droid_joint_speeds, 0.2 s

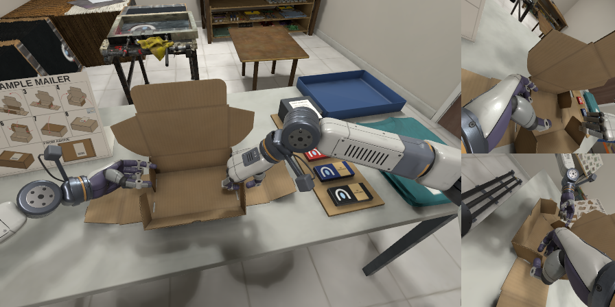R joints 61 54 -69 120 84 -59 -31, 453 -116 77, 18 -1 -98, 5 100 0, 7, tips 17 32 106, 18 62 108, 6 44 74, -10 40 66, -22 39 59. L joints 42 59 -61 105 111 -23 47, 531 114 93, -12 -97 -23, -94 4 33, 49, tips 15 -3 125, 15 -91 125, 6 -44 74, -10 -40 66, -21 -39 59. Torso joints 640. Base. Head -12 46. Camera 126 -17 553, 68 -14 -72, -21 -98 0

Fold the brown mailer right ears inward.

[-0.03, 0.01, -0.01, 0.01, -0.02, 0.02, -0.01, 0.96, 0.000, 0.009, 0.000, 0.000, 0.000, 0.000, 0.000, 0.000, 0.000, 0.000, 0.000, 0.000, 0.000, 0.000, 0.000, 0.00, 0.00, 0.00, 0.00, 0.00, 0.00, 0.00, 0.44, 0.000, 0.000, 0.000, 0.000, 0.000, 0.000, 0.000, 0.000, 0.000, 0.000, 0.000, 0.000, 0.000, 0.000, 0.000, 0.000, 0.000, 0.000, 0.00, 0.00, 0.00]
